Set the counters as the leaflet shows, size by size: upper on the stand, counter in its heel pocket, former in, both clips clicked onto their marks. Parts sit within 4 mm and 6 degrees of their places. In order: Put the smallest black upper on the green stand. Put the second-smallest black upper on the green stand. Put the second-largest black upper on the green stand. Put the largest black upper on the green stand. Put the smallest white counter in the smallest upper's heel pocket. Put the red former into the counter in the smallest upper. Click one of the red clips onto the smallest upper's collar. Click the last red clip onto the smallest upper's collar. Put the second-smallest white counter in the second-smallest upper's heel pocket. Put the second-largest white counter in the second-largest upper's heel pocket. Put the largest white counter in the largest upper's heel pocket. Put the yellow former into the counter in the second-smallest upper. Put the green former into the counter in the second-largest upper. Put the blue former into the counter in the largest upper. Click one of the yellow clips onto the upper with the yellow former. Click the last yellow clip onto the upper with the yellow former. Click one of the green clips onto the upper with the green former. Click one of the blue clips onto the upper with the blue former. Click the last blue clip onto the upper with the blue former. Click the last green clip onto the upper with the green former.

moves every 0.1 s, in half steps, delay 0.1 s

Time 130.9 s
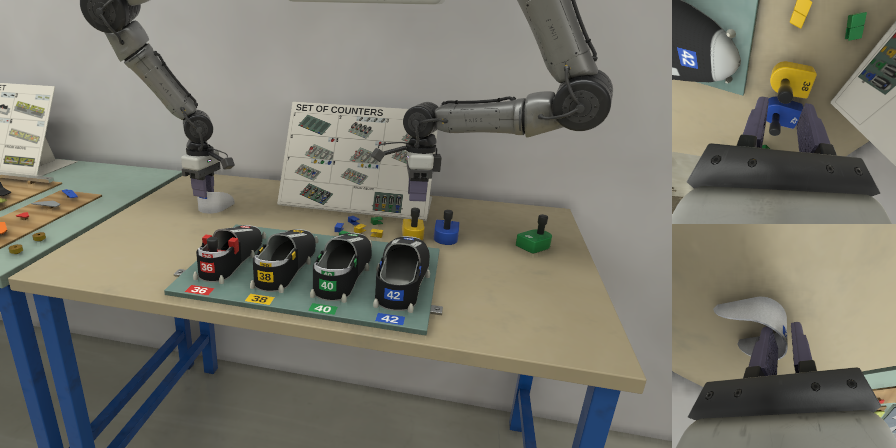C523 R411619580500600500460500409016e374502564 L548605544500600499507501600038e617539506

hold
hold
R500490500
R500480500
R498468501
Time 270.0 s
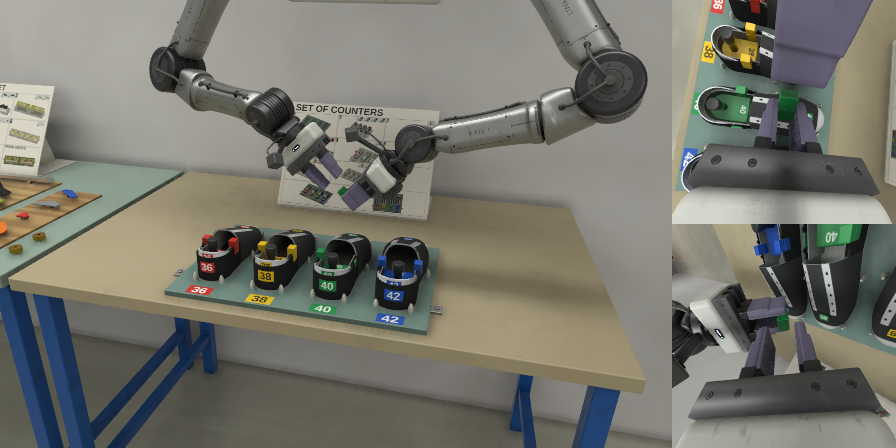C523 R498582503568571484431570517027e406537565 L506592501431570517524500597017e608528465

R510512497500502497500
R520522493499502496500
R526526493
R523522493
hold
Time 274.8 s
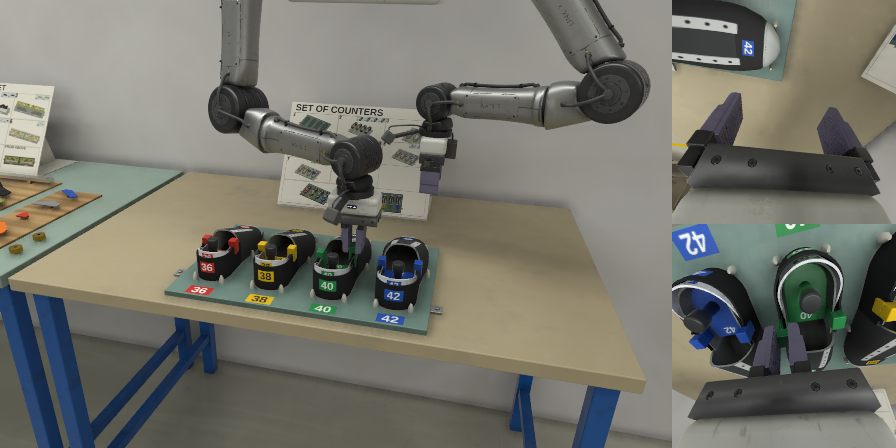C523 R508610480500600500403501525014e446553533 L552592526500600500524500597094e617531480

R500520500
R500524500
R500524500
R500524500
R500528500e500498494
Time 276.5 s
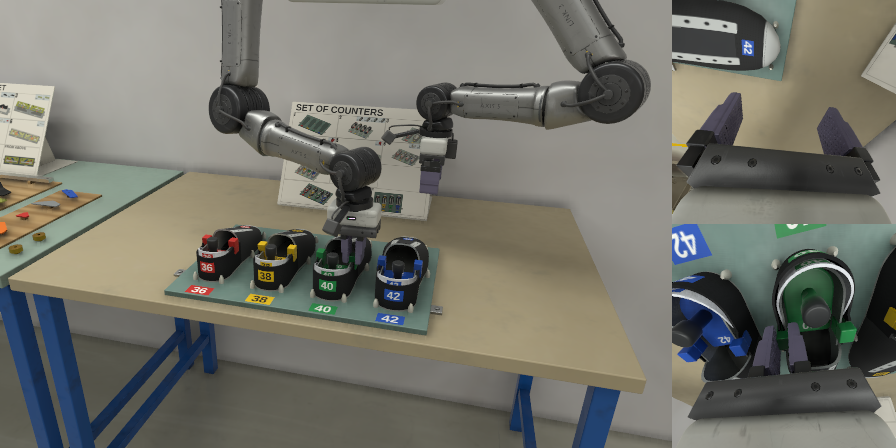C523 R508615480501600499403501525014e447553533 L552592526500600500524500597094e617531480

R500496500
R498496501
hold
hold
R500500500
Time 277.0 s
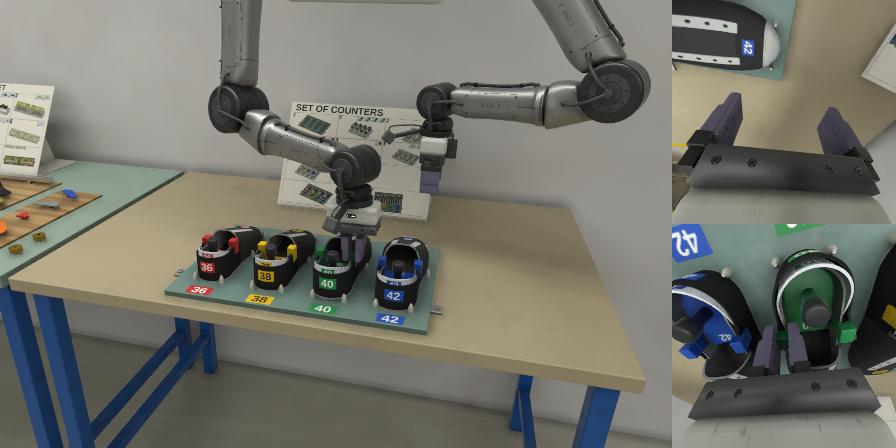C523 R508614481501600498403501525014e446553534 L552592526500600500524500597094e617531480

R500502500
R500506500
R500510500
hold
hold
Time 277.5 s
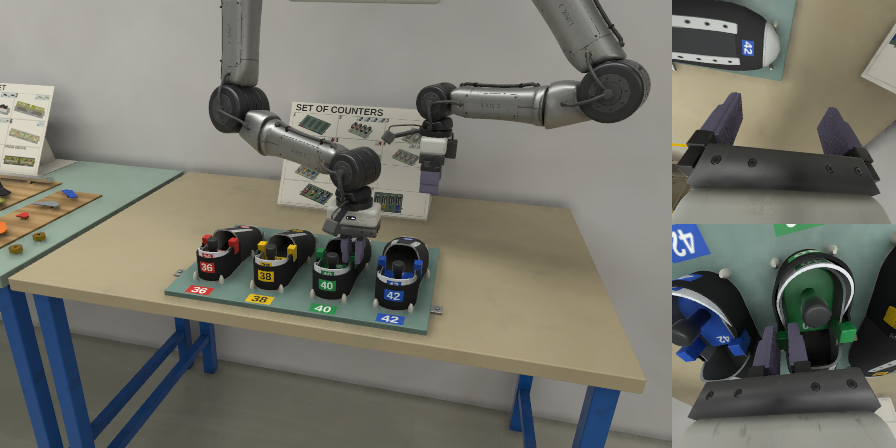C523 R508615481501600499403501525014e447553533 L552592526500600500524500597094e617531480

R500506500500500500510
R500506500500500500509
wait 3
R502500499
hold
hold
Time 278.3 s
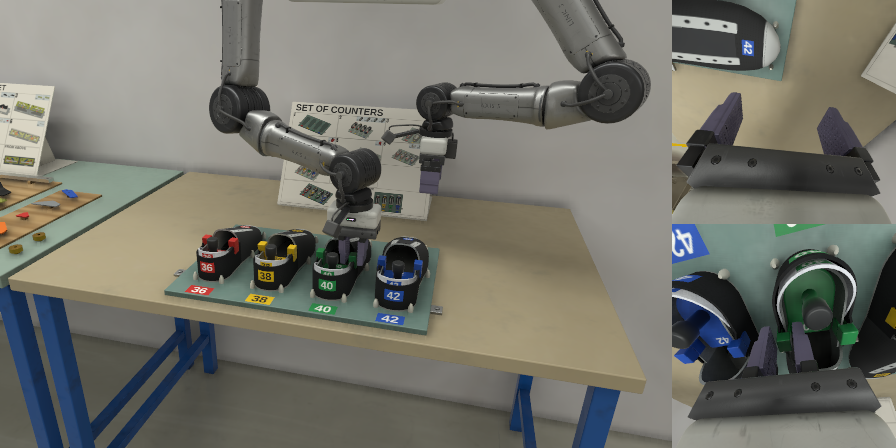C523 R508616481501600499403501525023e447553533 L552592526500600500524500597094e617531480

hold
R500478500
R497456500500500500540
R482434497500500500540
R462424493501500502540
R440422488501500502540e447492493
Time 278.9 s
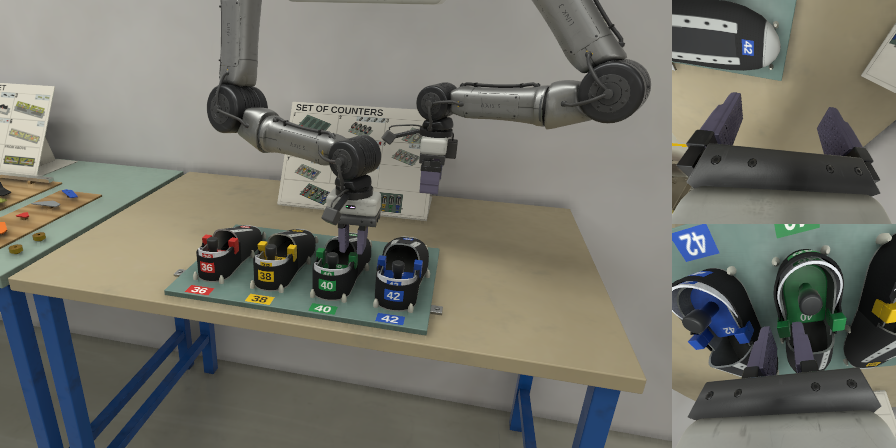C523 R507607480501600499403501525023e445552534 L552592526500600500524500597094e617531480

R426426485501500502540
R416430482501500502540
R418436484503500500540
R430450486502500499537
R446464489500500500500
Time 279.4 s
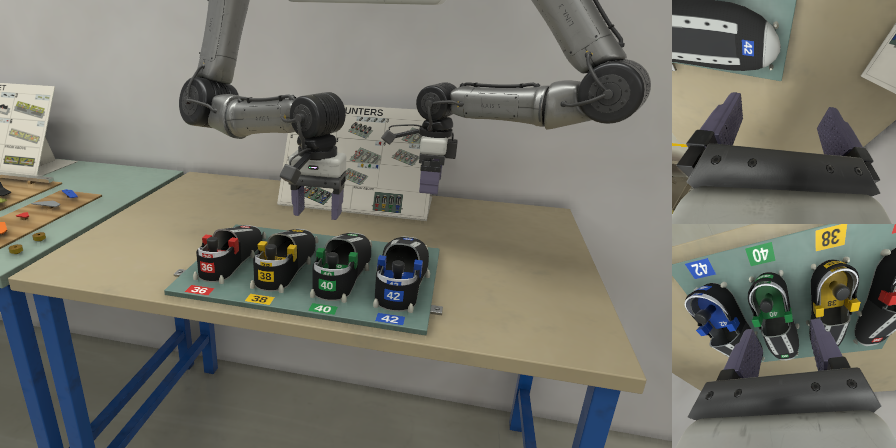C523 R487587476500600500403501525068e427549533 L552592526500600500524500597094e617531480

R469480492
R489492496
hold
hold
hold
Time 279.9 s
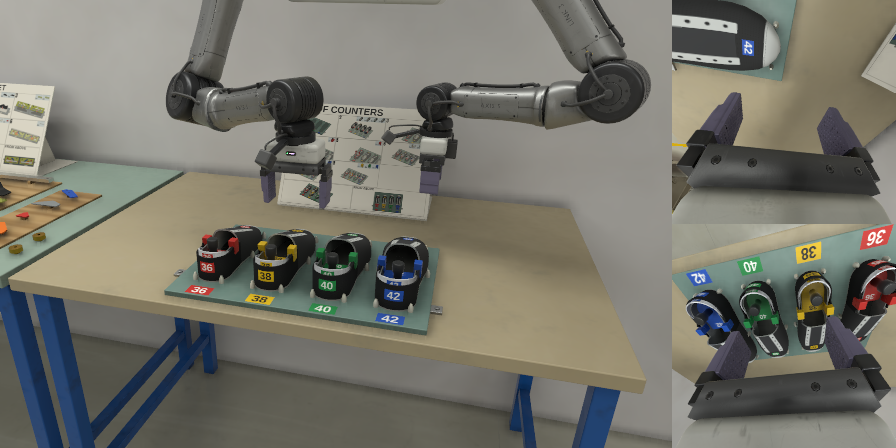C523 R481583475500600499403501524094e424548533 L552592526500600500524500597094e617531480

hold
hold
hold
hold
hold
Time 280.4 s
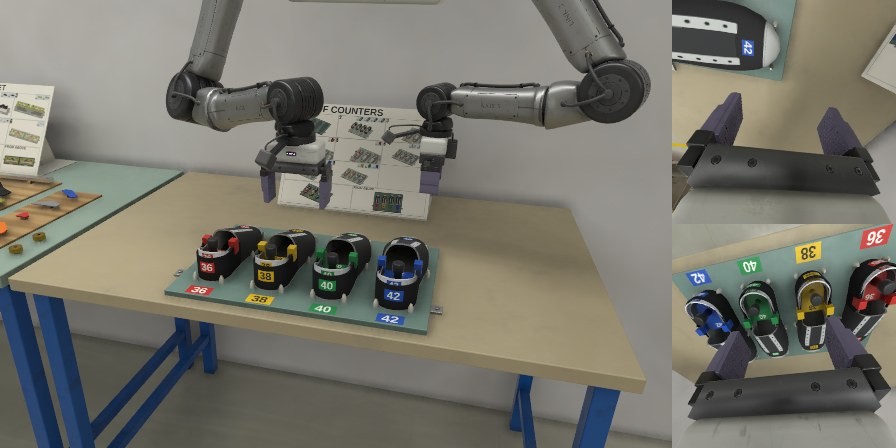C523 R481583475500600500403500524094e424548533 L552592526500600500524500597094e617531480

hold
hold
hold
hold
hold
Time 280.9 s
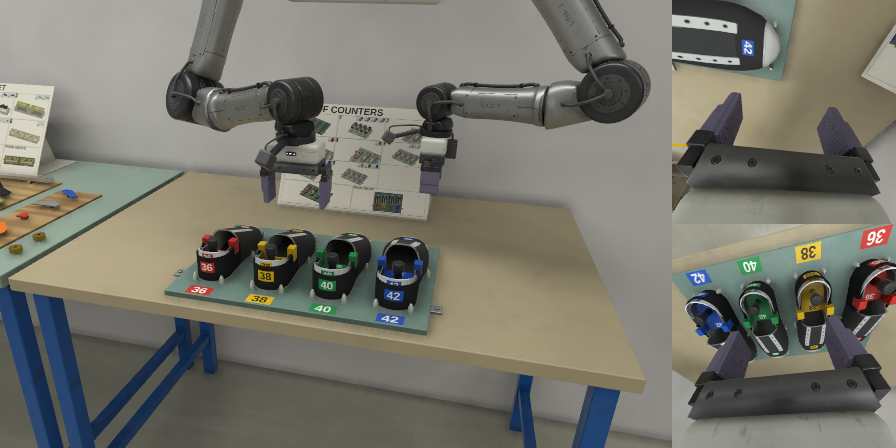C523 R481583475500600500403500524094e424548533 L552592526500600500524500597094e617531480

done
